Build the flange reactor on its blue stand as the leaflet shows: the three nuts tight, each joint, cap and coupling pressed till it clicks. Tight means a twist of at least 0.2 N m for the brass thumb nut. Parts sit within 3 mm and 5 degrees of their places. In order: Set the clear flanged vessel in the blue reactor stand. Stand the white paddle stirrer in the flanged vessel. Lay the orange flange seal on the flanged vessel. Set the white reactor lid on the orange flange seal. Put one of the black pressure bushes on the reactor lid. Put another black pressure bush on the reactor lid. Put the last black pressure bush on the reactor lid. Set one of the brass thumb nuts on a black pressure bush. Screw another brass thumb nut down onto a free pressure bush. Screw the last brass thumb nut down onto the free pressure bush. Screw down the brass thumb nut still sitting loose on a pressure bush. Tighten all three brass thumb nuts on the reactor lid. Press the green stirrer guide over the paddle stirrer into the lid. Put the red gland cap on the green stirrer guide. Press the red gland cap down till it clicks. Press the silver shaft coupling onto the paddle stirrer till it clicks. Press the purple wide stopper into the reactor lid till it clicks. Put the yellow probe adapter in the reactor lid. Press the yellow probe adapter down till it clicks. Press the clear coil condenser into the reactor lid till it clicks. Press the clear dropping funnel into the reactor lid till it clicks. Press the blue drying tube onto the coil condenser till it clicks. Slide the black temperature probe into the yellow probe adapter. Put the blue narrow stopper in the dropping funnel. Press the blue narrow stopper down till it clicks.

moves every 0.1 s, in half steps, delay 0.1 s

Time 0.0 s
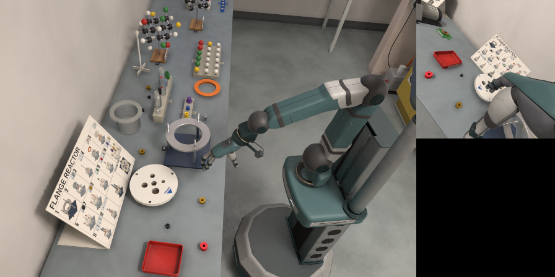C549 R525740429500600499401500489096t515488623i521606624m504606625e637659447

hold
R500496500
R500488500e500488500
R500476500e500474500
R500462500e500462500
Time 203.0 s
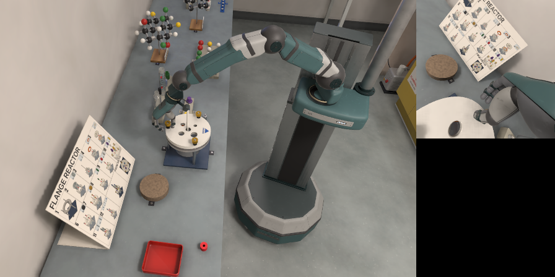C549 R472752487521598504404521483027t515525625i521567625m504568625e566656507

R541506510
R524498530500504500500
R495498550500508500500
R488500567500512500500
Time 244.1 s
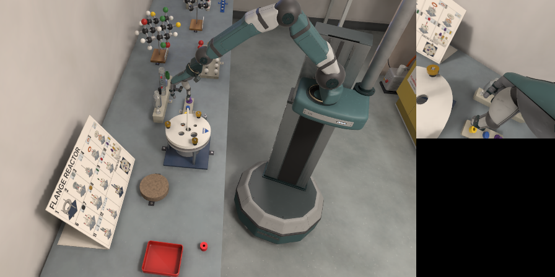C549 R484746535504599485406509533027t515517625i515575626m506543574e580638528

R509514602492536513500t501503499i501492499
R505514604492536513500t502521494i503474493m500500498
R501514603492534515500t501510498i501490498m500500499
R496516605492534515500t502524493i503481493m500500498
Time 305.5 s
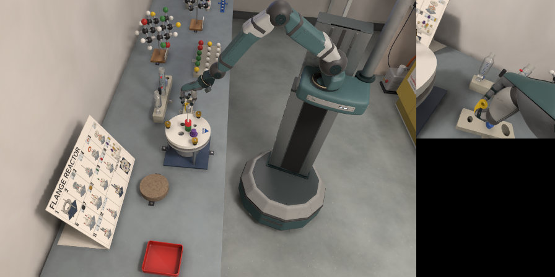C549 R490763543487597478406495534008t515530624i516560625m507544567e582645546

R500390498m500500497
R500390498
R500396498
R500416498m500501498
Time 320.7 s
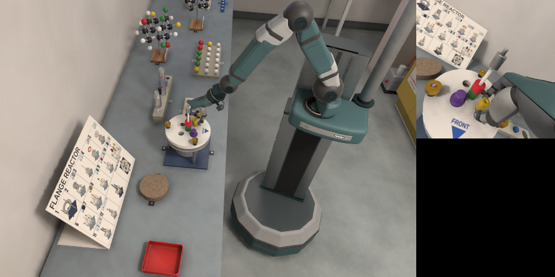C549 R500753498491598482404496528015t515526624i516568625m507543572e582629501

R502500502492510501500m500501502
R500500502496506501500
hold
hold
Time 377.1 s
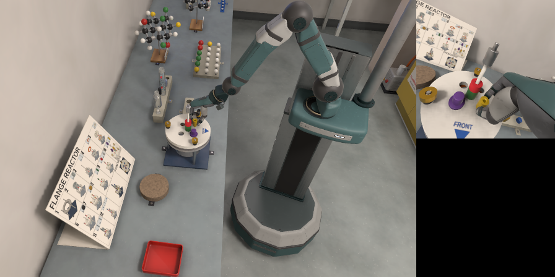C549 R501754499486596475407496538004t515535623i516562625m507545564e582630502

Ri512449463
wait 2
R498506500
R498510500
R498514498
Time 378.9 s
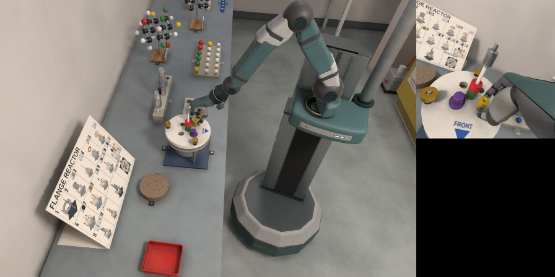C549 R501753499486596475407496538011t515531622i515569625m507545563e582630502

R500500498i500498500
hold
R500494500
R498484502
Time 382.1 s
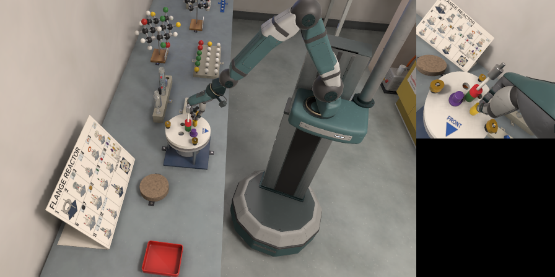C549 R501746498495600493401496512000t515541624i517551626m506543574e588626501

Rt500505498i501494498m501500497
hold
Rm500500497
Ri501496499m500500497
R500502502t501504499
R500506502
R500510502
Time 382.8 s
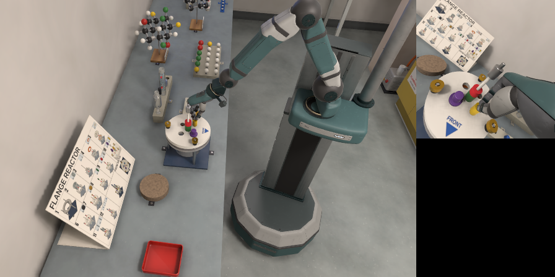C549 R501746498495600493401496512000t515541624i517552626m506544569e587626501

R500512500
R500516500t500507498i501494498
R498518500t501514494i502487494m500500499
R498518500t502519491i504481491m500501498
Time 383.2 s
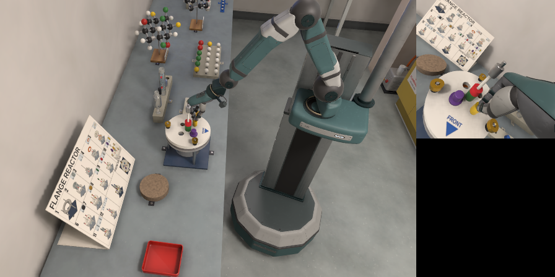C549 R501747499495600493401495512000t516541624i517551626m506543568e586627501

Rm500500497
Rt501510496i503490496m500500497
R500508502t502516493i504484493m500500497
Rt502518493i504482492
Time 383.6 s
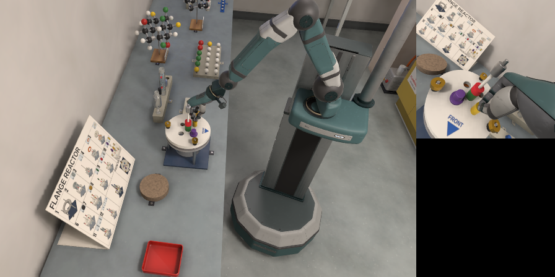C549 R501748498495600493401496512000t515542623i518551625m506544565e586627501

R500514500m500501498
R500518500
R500524498i504481492
R500528498t502518493
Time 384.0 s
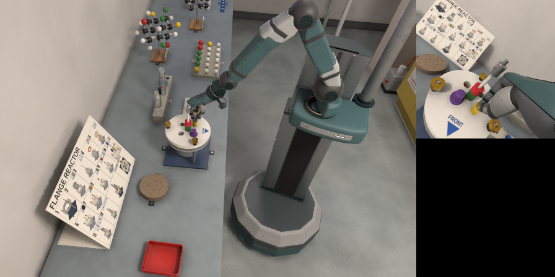C549 R501748498494600493401495512000t515542623i517551625m507545563e585627501

R500530500
R498530500t503518493i504480491
Rt503518493
hold
R498528500
R500520502
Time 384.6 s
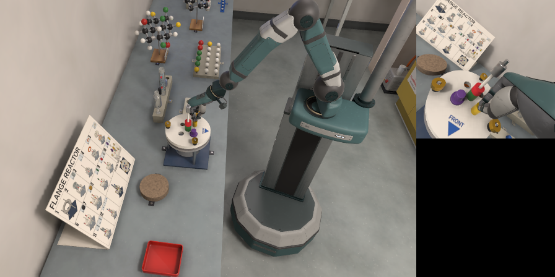C549 R501748498494600493401495512000t514543623i517551625m507545563e585628501

R500510502
R500502502
R500494502
R500492502
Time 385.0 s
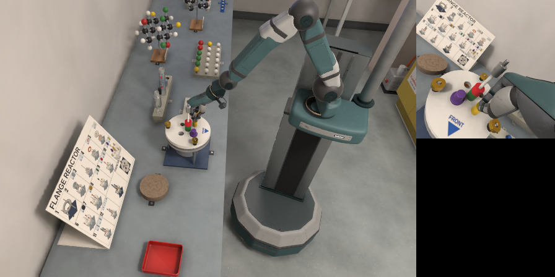C549 R501748498495600493401496512000t514542624i517550625m507545563e586627501

hold
hold
hold
hold
Rt503511496i502489495m500500502
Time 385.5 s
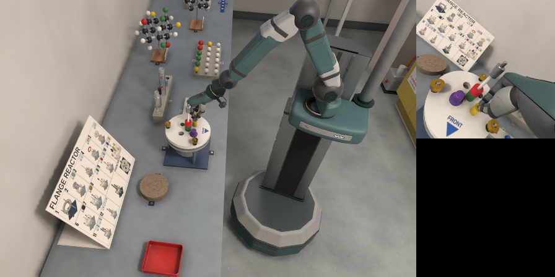C549 R501747498495600493401496512000t514542624i517550625m507545563e587627501

Rt502495499i500506499m500499506
Rt501484500i499518500m500497509
Rt501483501i499518501m500499506
Rt500487501
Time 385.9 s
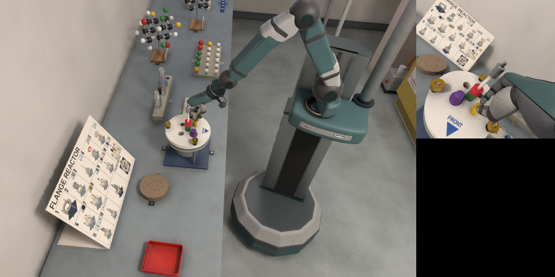C549 R501747498495600493401496512008t515530624i516564625m507542571e587627501

Ri499505500m500500502
Rm500500502
Rm500500502
Rm500501502
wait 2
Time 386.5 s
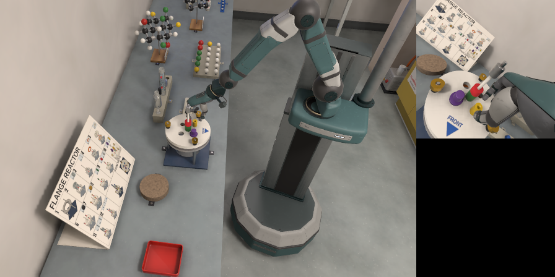C549 R501747498495600493401496512017t515525624i515569625m507544574e587627501

Rt500501500
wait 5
R500502500
R500510500
R500520500
R500526500
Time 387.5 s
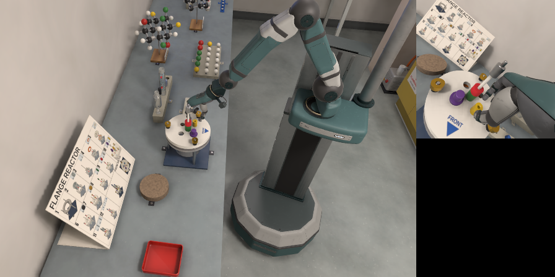C549 R501748498495600493401496512016t515525624i515569625m507544574e585628501

R500524500
R502516500
hold
hold
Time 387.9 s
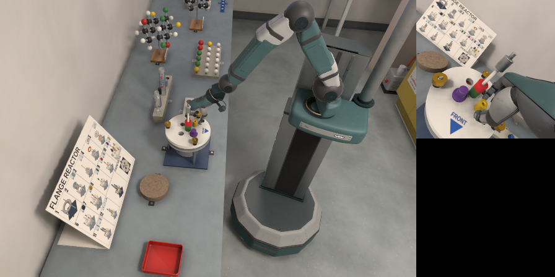C549 R501753498495600493401496512016t515525624i515569625m507544574e583629501

hold
Rt500504500i500496500
hold
hold
Rt500503500i500496500
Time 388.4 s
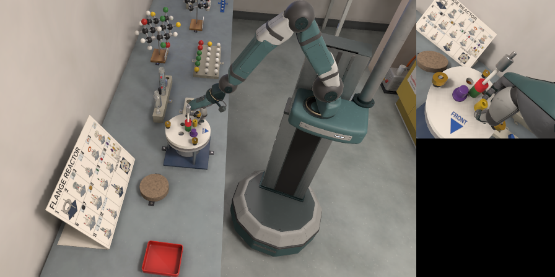C549 R501752498495600493401496512012t515528624i515566625m507544574e583629501

Rt500503500i500496500
Rt500503500i500496500
Rt500499500i500499500
Rt500503499i501496499m500500499
R500500500t500507498i501492497m500500497
hold
Ri501492498m500500497
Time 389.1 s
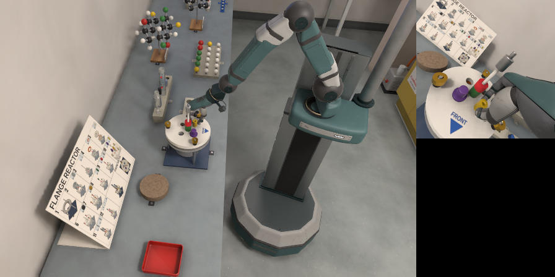C549 R501753498495600493401496512007t515531624i515563625m507544572e583629501

Rt501507498m500500497
Rm500500497
Rm500500497
R500498500
R500494500m500500497
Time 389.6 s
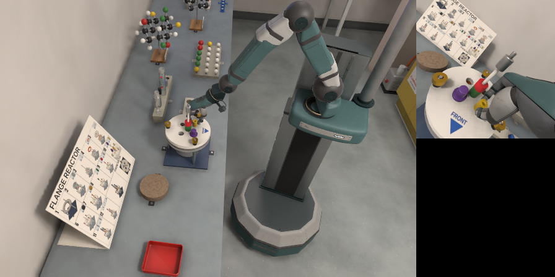C549 R501752498495600493401496512007t515531624i515563625m507544568e583629501

R500490500
R500488500m500500497
hold
R500492500m500501497
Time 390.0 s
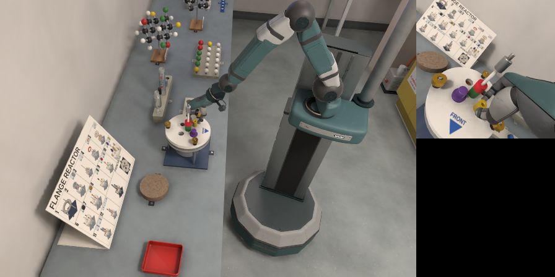C549 R501751498495600493401496512007t515531624i515563626m507544565e584629501

hold
hold
hold
Rt500503499i500496499
R500492500t500501500i500500501
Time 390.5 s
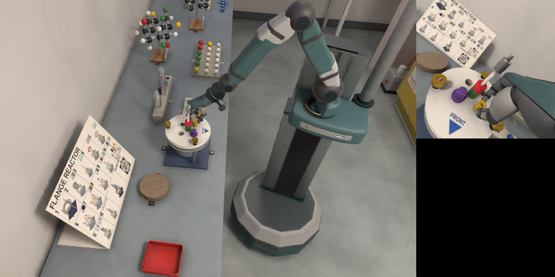C549 R501751498495600493401496512008t515531624i515563626m507545563e584628501

R500476500t500498500i500502500
R499462504t500496500i500504500
R494464515500502500500t500491500i500510499m500500502
R485474532502506498500m500500504
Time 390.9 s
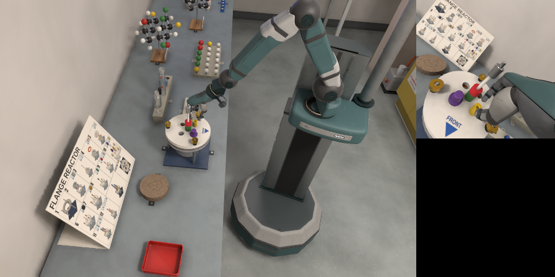C549 R500745500495600493401495513015t515526624i515567626m507545563e588626501

R472484554502508498500m500499506
R463490575504510499500m499500506
R457492585504510501500m499500506
R455492588506510501500m500500505
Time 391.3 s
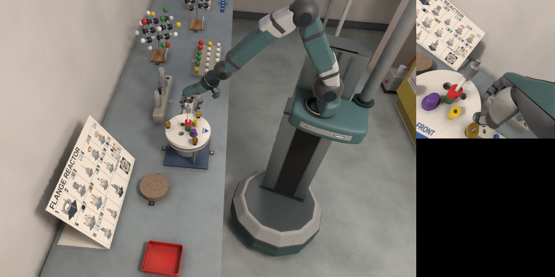C549 R493742513495600496402496519023t515521624i515573625m506544570e585628506

R454492590506510499500m500500502
R456494593504510499500m500500502
R456494593504510499500
R454492592506508501500
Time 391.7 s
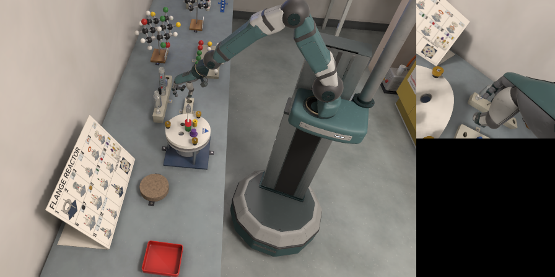C549 R483741531496600499403496526023t515521624i515574625m506544573e580632512

R454490590506506501500m500499501
R454492590506506501500
R452492590504506499500
R452492590504506499500
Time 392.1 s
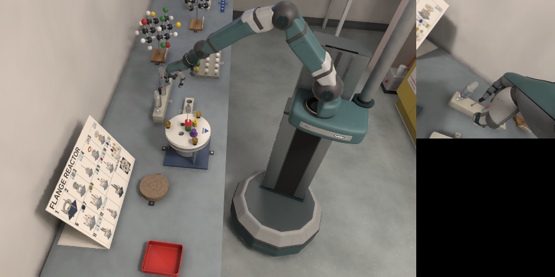C549 R473739550497600503405496530023t515521624i515574625m506543574e573639519

R452492590504506499500
R454492590506504501500
R454492590506504501500
R455494584504504499500
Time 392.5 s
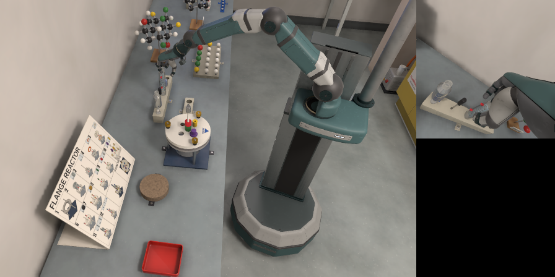C549 R463737568498600506406496533023t515521624i515574625m506543574e567650527

R464494567504502499500
R475496549
R488496525
R497498510
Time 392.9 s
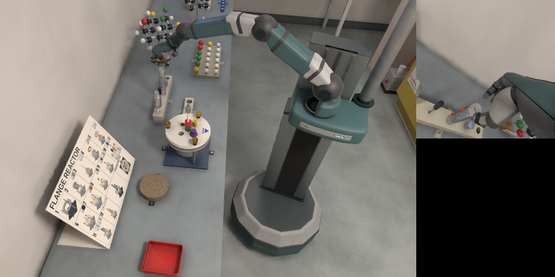C549 R457737578499600508406496534023t515521624i515574625m506543574e563659532

hold
hold
R502520502502500500500
R503538505502498500500
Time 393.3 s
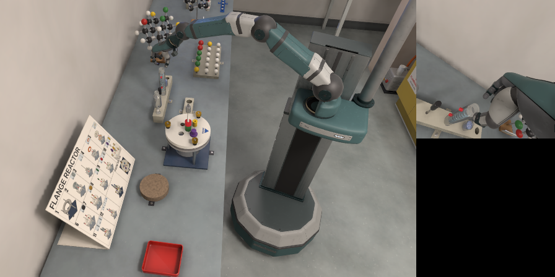C549 R457738579499600509406496534023t515521624i515574625m506543574e562659532

R504548503
R502544500
R502528500
hold
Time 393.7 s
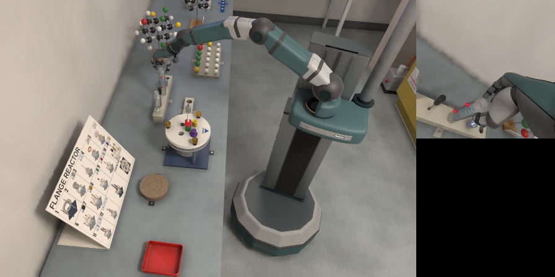C549 R458746579499600509406496534023t515521624i515574625m506543574e561663533

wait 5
R500498500
hold
hold
hold
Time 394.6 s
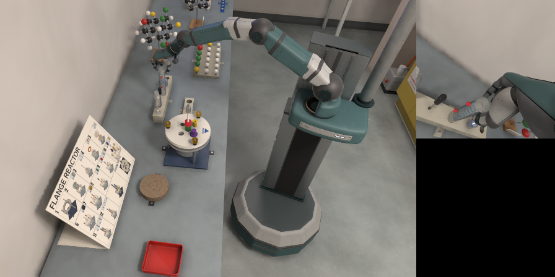C549 R458746579499600509406496534023t515521624i515574625m506543574e561662533

Rt500504500i500496500
hold
Rt500504500i500496500
Rt500503500i500496500
Rt500503500i500496500
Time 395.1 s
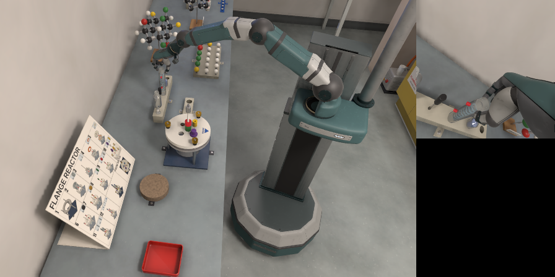C549 R458746579499600509406496534016t515525624i515569625m506543574e561662533

Rt500503500i500496500
Rt500503500i500495500
Rt500503500i500495500
Rt500501500i500499500
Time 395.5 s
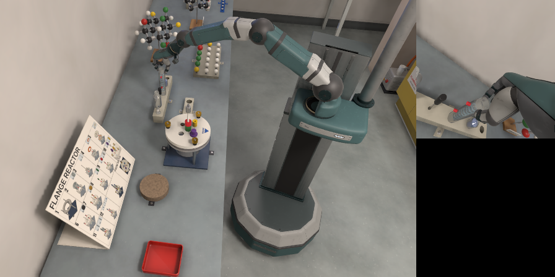C549 R458746579499600509406496534012t515527624i515565626m506543574e561662533

Rt500505499i500496499m500500499
Rt501509498i501492498m500500497
Rt501510497i501490497
R500498500t501511498i502489497m500500497
R500496500i501489497m500500497
R500488500m500500497
R500476500m500500497
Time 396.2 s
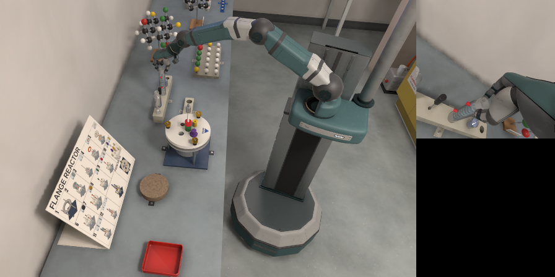C549 R458746579499600509406496534011t515528624i515564625m506543570e561662533

R499462496
R497448491500498500500m500500497
R496432487
R495420481500496500500m500500497
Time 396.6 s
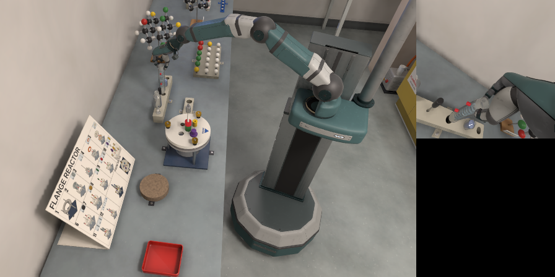C549 R457737579499600509406496533011t515528625i515564625m506544566e563658531

R492414471500494500500
R488410460500494500500
R485412449500492500500t500511497m500501498
R487420439500490500500
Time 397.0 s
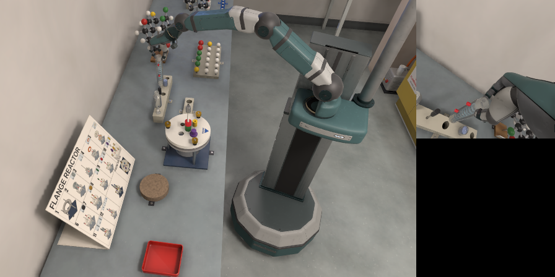C549 R455720572498600510405495529011t515528625i515564625m507544564e565652527

R487430427500490500500
R488440417500488500500
R491450408500486500500
R497462400500486498500
